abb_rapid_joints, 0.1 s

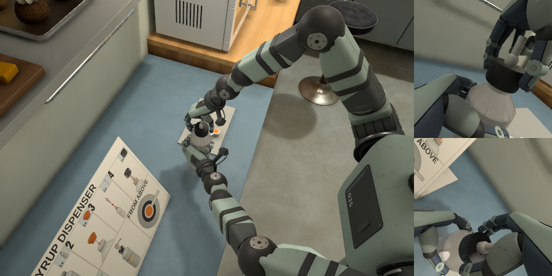R joints 142 7 -13 110 -5 -4 -3, 511 -307 196, -17 3 -98, 97 -17 -18, 55, tips 13 5 104, 20 73 106, 5 73 105, -8 34 55. L joints 71 -14 61 53 -15 10 -10, 508 -308 129, -16 -93 -34, -99 17 0, 65, tips 13 -1 104, 17 -78 105, 3 -79 105, -10 -79 102. Torso joints 732. Base. Camera 462 347 989, 2 -62 -79, -99 -12 7
T_ROB_R: MoveAbsJ [141.6,7.1,-13.5,110.3,-4.8,-3.9,-3.1], vmax, fine, tool0;
T_ROB_R: g_MoveTo 54.8;
T_ROB_R: Set_thumb [12.5,5.4,104.1];
T_ROB_R: Set_index [20.3,72.7,105.6];
T_ROB_R: Set_middle [5.3,72.8,105.3];
T_ROB_R: Set_ring [-8.3,33.7,55.3];
T_ROB_L: MoveAbsJ [70.9,-14.0,60.9,53.0,-14.8,10.4,-10.5], vmax, fine, tool0;
T_ROB_L: g_MoveTo 65.2;
T_ROB_L: Set_thumb [12.6,-0.9,104.4];
T_ROB_L: Set_index [17.3,-78.3,105.3];
T_ROB_L: Set_middle [3.2,-79.1,105.3];
T_ROB_L: Set_ring [-10.5,-78.5,101.8];
Set_torso [732.0];
Set_base [0.0,0.0,0.0];

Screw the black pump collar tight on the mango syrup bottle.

T_ROB_R: MoveAbsJ [140.1,13.0,-17.6,105.2,-19.6,-11.4,-32.9], vmax, fine, tool0;
T_ROB_R: g_MoveTo 55.0;
T_ROB_R: Set_thumb [12.4,5.5,104.1];
T_ROB_R: Set_index [20.2,72.9,105.6];
T_ROB_R: Set_middle [5.2,73.3,105.3];
T_ROB_R: Set_ring [-8.3,33.6,55.3];
T_ROB_L: MoveAbsJ [71.0,-14.0,60.9,53.1,-14.7,10.4,-10.4], vmax, fine, tool0;
T_ROB_L: g_MoveTo 50.4;
T_ROB_L: Set_thumb [13.6,-26.1,102.8];
T_ROB_L: Set_index [16.7,-63.8,105.5];
T_ROB_L: Set_middle [3.5,-71.4,105.1];
T_ROB_L: Set_ring [-10.1,-73.8,102.0];
Set_base [0.0,-0.1,0.0];
